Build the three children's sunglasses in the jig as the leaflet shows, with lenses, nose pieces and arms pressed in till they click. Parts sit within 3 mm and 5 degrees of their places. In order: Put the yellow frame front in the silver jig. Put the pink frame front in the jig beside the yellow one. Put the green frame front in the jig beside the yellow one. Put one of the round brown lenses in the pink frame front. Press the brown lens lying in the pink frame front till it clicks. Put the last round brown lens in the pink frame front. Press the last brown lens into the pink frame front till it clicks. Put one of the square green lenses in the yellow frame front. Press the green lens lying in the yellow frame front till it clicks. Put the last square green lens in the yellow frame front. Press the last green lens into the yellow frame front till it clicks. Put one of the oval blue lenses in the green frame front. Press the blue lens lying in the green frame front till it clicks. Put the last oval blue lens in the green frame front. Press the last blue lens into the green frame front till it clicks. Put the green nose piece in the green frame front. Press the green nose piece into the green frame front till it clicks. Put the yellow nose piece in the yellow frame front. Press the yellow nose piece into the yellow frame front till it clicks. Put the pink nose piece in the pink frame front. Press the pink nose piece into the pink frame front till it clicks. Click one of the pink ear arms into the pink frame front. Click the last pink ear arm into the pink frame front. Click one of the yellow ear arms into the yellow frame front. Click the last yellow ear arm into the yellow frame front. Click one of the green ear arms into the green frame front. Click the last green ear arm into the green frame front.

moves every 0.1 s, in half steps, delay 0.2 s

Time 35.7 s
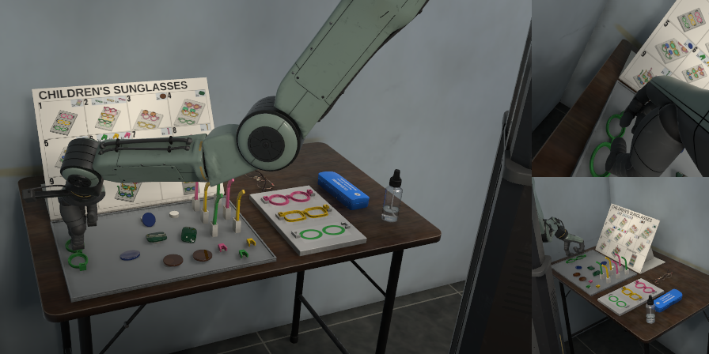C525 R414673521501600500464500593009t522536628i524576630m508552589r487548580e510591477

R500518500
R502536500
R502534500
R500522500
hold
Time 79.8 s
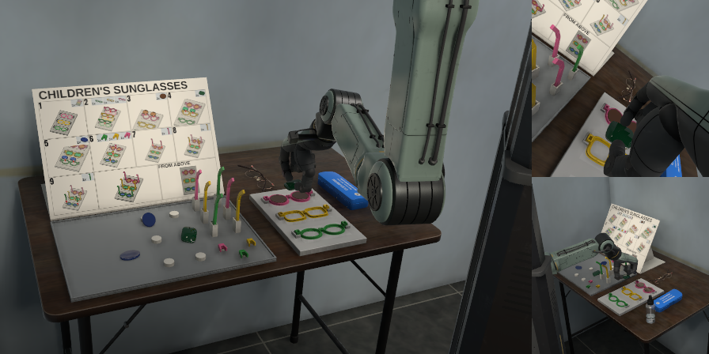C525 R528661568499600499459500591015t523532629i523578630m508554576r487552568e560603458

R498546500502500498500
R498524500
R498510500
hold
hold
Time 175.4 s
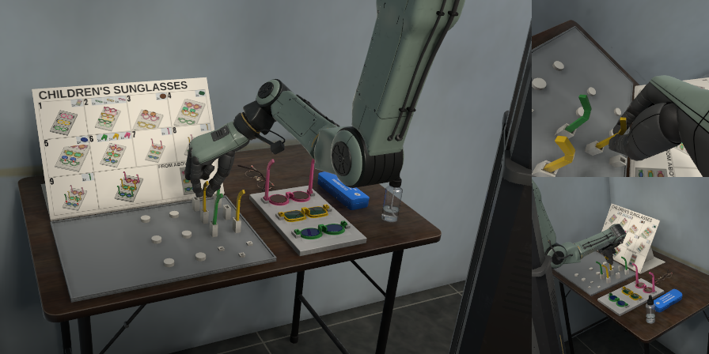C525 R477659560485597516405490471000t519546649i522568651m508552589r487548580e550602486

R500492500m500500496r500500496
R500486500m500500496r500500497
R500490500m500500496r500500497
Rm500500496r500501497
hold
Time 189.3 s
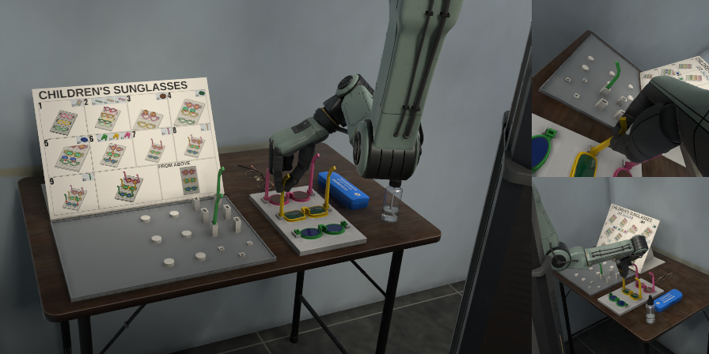C525 R521657567486599503404488476000t519548648i522565650m508554576r487551568e558601492

Rt500499500
Ri500500499
Rt501500500i500501500
Rt500496499i499505500m500500501r500500501
Rt501491500i499509500m500499506r500498506
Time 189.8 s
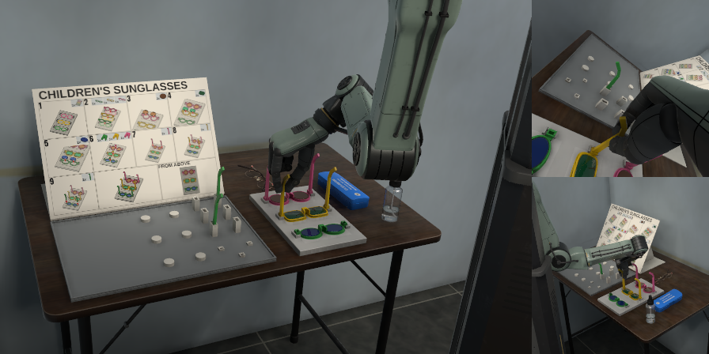C525 R521657566486599503404488476000t518545648i522567650m508554576r487551568e558601491

R500500500t501490500m500499505r500499506
Rt501495501i499504500m500499509r500499506
R500498500t500500501r500499506
R500482500t500502500m500500506r500499505
R498460500r500499504
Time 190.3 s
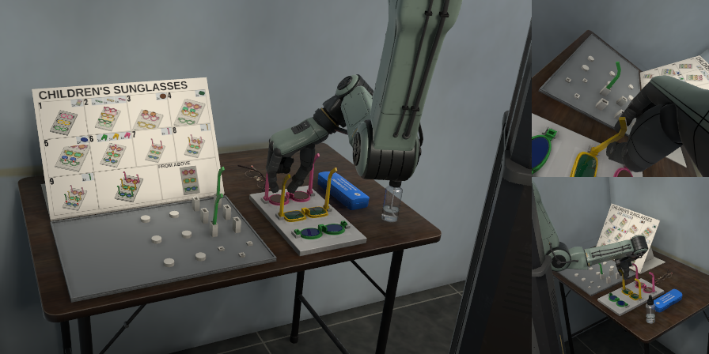C525 R521657566486599503404488476008t520536649i521575650m508552586r487549575e558601491

R496434501m500500502
R487416504502500500500
R458424514508500501500m500500501
R424450524514500504500
R403486529517498506500
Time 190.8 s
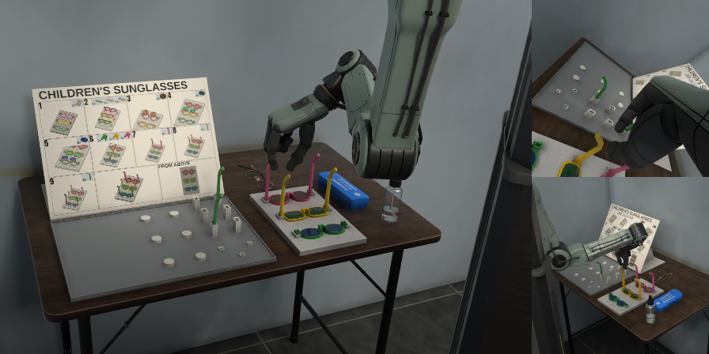C525 R517640568486599507404488476006t520538648i521575650m508552589r487548579e557601492

R397514530521498507500
R399530530521498507500
R407538527519498507500
R429538520515498506500
R454532512512500504500
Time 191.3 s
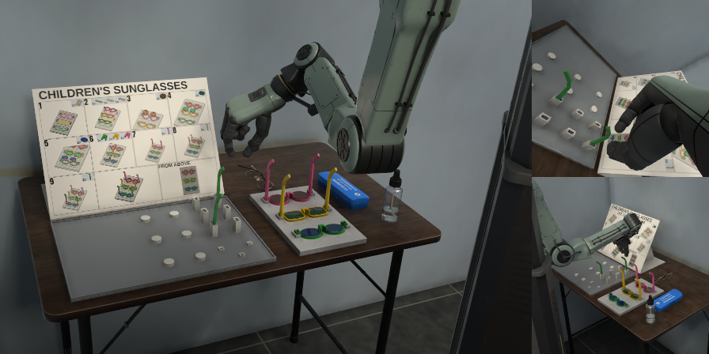C525 R490643577482596523405489472006t520538648i521575650m508552589r487548579e551599495

R477522507508500503500
R492512501
R498506500
hold
hold
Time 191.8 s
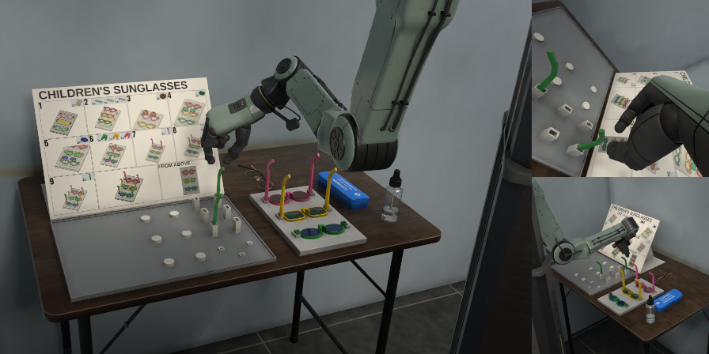C525 R483648579480594528405488471006t520538648i521575650m508552589r487548579e549599495

hold
R500520500502500502500
R502538500
R502544500
R500540500
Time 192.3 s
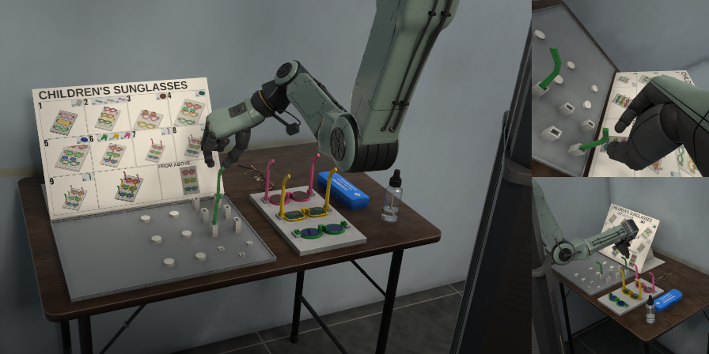C525 R483652579479594528405488471006t520538648i521575650m508552589r487548579e550599495

R500530500
R500516500
R500506500
hold
hold
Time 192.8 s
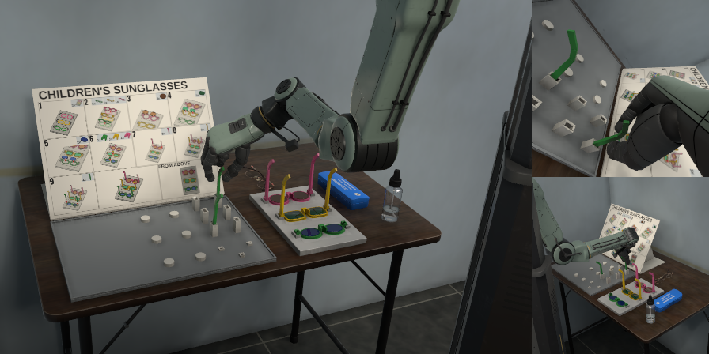C525 R483659579479594528405488471006t520538648i521575650m508552589r487548579e550599495

Rt500501500i500499500
Rt500504500i501495500
R500500498
Rt500504500i501495500
R500500500t500504500i500495500
hold
Rt500504500i500495500
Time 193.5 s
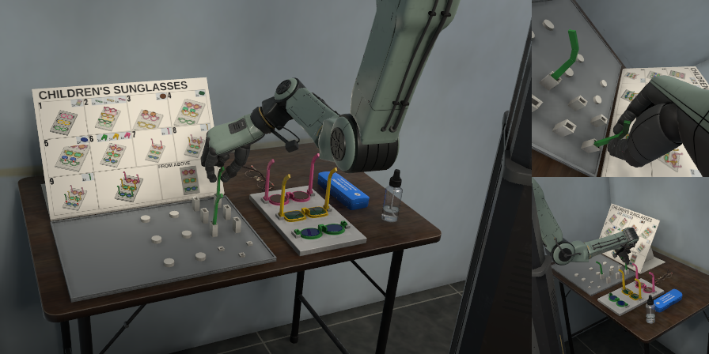C525 R483659579479594529405488471000t520543648i522569650m508552589r487548579e550599495

Rt500504500i501495500
Rt500504499i501495498
Rt502515494i503483493m500500497r500500498
Rt503526488i505474486m500500496r500500496
Rt504530486i506471485
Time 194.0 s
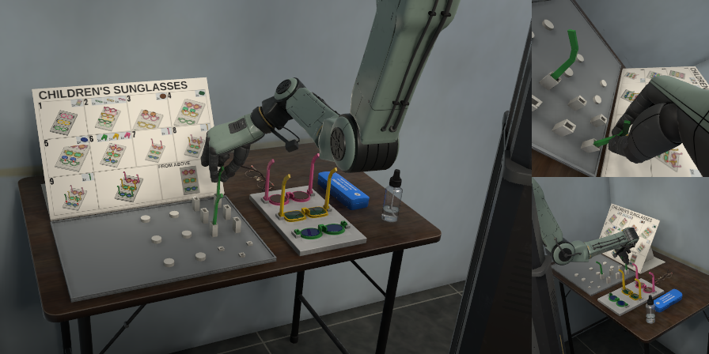C525 R483659579479594529405488471000t520546649i522565650m508552589r487548579e550599495

R500498500m500500496r500500496
R500492500t504529488m500500496r500500497
R500486500m500500496r500500497
R500490500m500500496r500501497
hold
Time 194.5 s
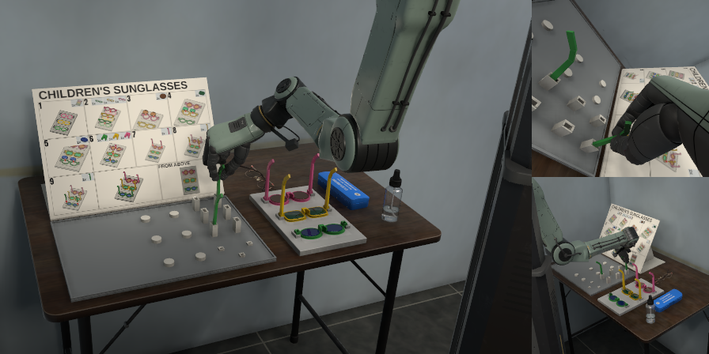C525 R483658579479594529405488471000t517547648i522564649m508552583r487549573e550599495

Rt508529487m500500496r500501497
hold
R500496500i506472486m500501497r500501497
R500484500
R500466500
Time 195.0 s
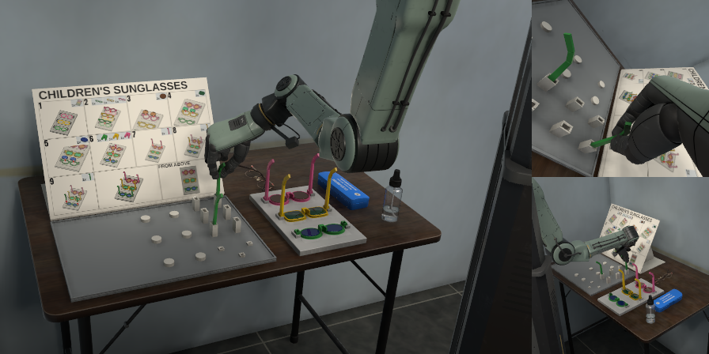C525 R483657579479594528405488471000t517547648i522564649m508553577r487550569e550599495

R502442498m500501499r500501499
R510424487
R532428458
R555446427498500498500
R575474413496500497500
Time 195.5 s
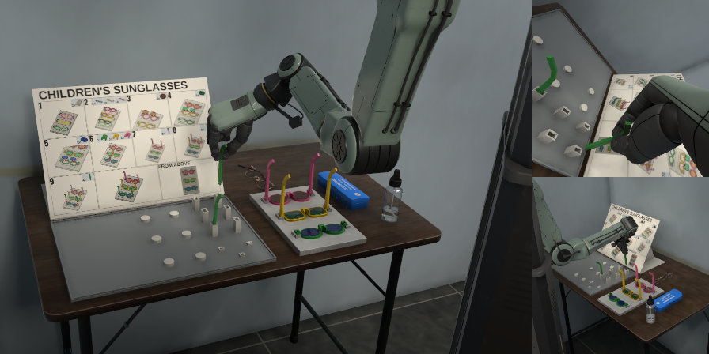C525 R485643577479593529405488471000t517547648i522564649m508554576r487551567e550600494

R589500413t509529487
R599514427496500499500
R607518442494500497500
R616520462
R622520481494500497500
